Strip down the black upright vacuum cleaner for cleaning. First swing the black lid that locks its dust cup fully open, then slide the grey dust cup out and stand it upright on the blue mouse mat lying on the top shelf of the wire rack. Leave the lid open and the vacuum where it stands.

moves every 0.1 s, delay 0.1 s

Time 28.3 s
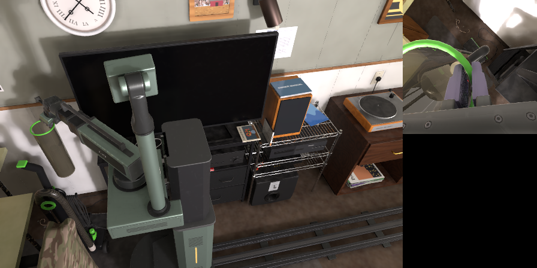C545 R299758530454586521543500591010e341716504

R500500500
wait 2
B499500500
B496500502
B488500506
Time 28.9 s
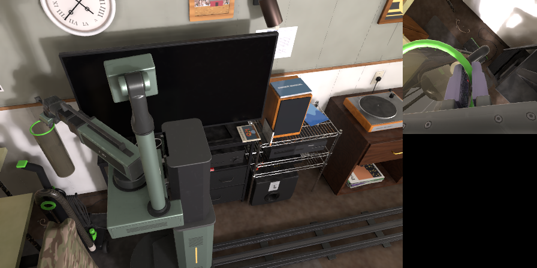C545 R299759530454586521542500591010e342716504

B479500510
B470500514
B462500519
B455501523
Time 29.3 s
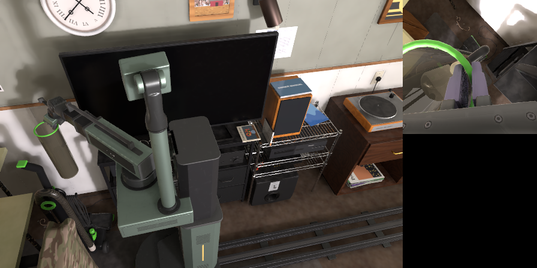C545 R308759526453586519538500592010e351716502

B449502525
B443503528
B439505530
B435507532
